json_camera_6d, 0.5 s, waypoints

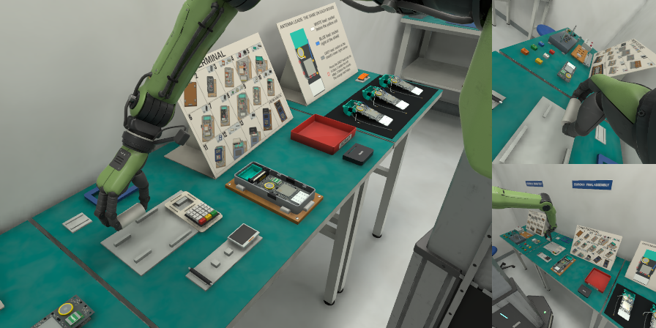R -236 101 783, -1 82 57, -63 44 -64, 52, tips 15 13 124, 24 80 125, 6 80 125, -10 43 56. Base. Camera 1443, 0 -82 -57
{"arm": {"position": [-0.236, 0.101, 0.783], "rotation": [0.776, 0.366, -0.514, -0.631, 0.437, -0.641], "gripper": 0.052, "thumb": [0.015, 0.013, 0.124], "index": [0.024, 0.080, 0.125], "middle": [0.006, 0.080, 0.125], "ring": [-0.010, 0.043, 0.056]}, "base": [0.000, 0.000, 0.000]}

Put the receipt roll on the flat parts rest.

{"arm": {"position": [-0.244, 0.105, 0.767], "rotation": [0.781, 0.367, -0.506, -0.624, 0.436, -0.648], "gripper": 0.037, "thumb": [0.016, 0.031, 0.122], "index": [0.023, 0.071, 0.125], "middle": [0.006, 0.071, 0.123], "ring": [-0.010, 0.043, 0.056]}, "base": [0.000, 0.000, 0.000]}
